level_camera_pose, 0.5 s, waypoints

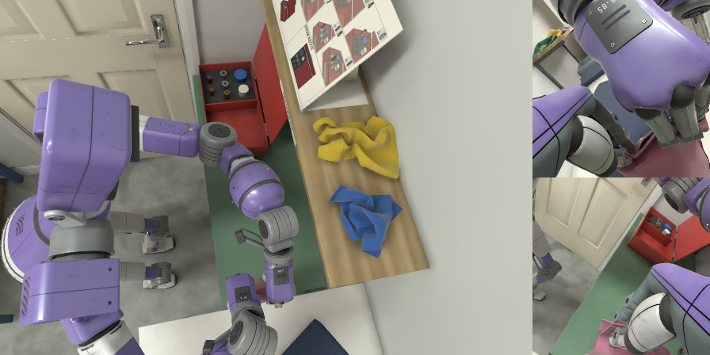R 16 845 5, 2 99 -14, -17 14 98, 0, tips 15 39 125, 21 50 126, 2 49 127, -13 49 123. L 102 844 18, 2 99 -14, -17 14 98, 0, tips 15 -42 124, 23 -52 125, 6 -52 127, -13 -47 122. Base. Camera 1113, 10 93 36, 99 -11 0
R504711251502599486483514598000t500500500i500500500m500500500r500500500 L526711254502599486483514598000t500500500i500500500m500500500r500500500 B500500500

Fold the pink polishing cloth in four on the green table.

Rt506542476i497475486m503486491r501498499 L526711255502599486483514598000t507463478i496521489m499514492
